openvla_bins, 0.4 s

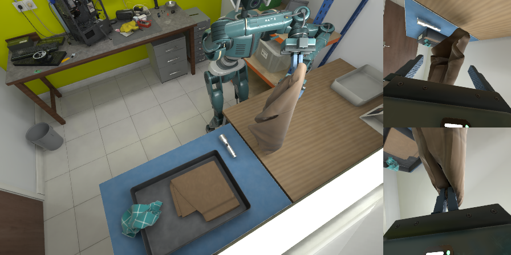R 410 -219 701, -3 100 4, 100 3 -6, 6. L 533 -179 1015, -52 85 -4, 81 47 -35, 110. Base. Camera 1021, -4 -54 -84

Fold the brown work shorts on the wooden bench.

130 132 125 124 128 128 10 103 132 128 119 103 94 235 128 128 128
